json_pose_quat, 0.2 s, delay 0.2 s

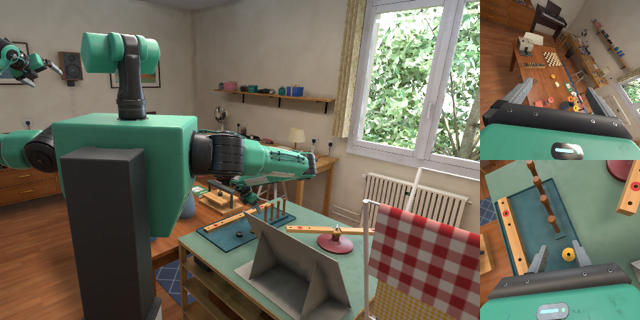R 632 -369 123, 28 -45 -85, -85 -53 -1, 50. L 468 515 746, 90 0 -44, 19 -89 41, 110. Base. Camera -721 -315 786, 96 3 -29, 4 -100 3
{"right": {"position": [0.632, -0.369, 0.123], "rotation": [0.133, 0.839, -0.469, 0.243], "gripper": 0.050}, "left": {"position": [0.468, 0.515, 0.746], "rotation": [0.126, 0.824, 0.197, 0.516], "gripper": 0.110}, "base": [0.000, 0.000, 0.000]}

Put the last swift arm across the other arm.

{"right": {"position": [0.696, -0.293, 0.110], "rotation": [0.105, 0.877, -0.405, 0.235]}, "left": {"position": [0.467, 0.515, 0.746], "rotation": [0.126, 0.824, 0.197, 0.517]}}
